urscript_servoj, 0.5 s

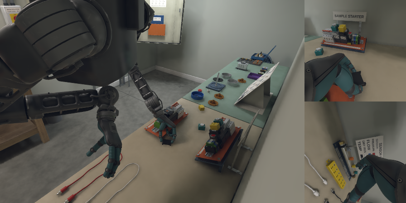R joints -60 12 -50 132 -85 -105 52, 34 -193 213, -34 -61 -72, 89 -45 -4, 96, tips 15 -12 123, 21 106 124, 4 106 125, -13 107 122. L joints -43 38 -23 105 -28 -2 91, 208 180 14, 4 -58 -81, -100 -7 0, 27, tips 16 -17 124, 15 -75 125, 7 -44 74, -10 -40 65. Torso joints 598. Base. Camera 284 -536 687, -19 84 -51, 97 24 2
servoj([-1.0400, 0.2178, -0.8794, 2.3053, -1.4894, -1.8348, 0.9095]) # right
rq_move(0) # right
set_thumb([0.015, -0.012, 0.123]) # right
set_index([0.021, 0.106, 0.124]) # right
set_middle([0.004, 0.106, 0.125]) # right
set_ring([-0.013, 0.107, 0.122]) # right
servoj([-0.7443, 0.6626, -0.3954, 1.8249, -0.4918, -0.0389, 1.5843]) # left
rq_move(182) # left
set_thumb([0.016, -0.017, 0.124]) # left
set_index([0.015, -0.075, 0.125]) # left
set_middle([0.007, -0.044, 0.074]) # left
set_ring([-0.010, -0.040, 0.065]) # left
set_torso([0.598])
set_base([0.000, 0.000, 0.0000])

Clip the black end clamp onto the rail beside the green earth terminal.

servoj([-0.7522, 0.6748, -0.3954, 1.8417, -0.4854, -0.0510, 1.5863]) # left
rq_move(227) # left
set_thumb([0.017, -0.048, 0.116]) # left
set_index([0.018, -0.045, 0.116]) # left
set_middle([0.007, -0.044, 0.069]) # left
set_ring([-0.010, -0.040, 0.060]) # left
set_base([0.000, 0.000, 0.0001])
